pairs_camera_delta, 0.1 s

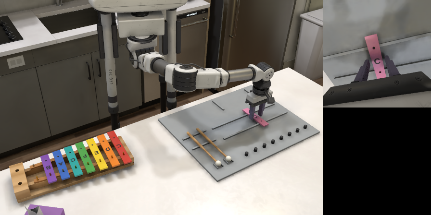R 423 33 1666, 0 82 58, -86 29 -42, 43. Base. Camera 1041, 0 -81 -59

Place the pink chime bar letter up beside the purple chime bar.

position x=+0 y=+4 z=+3
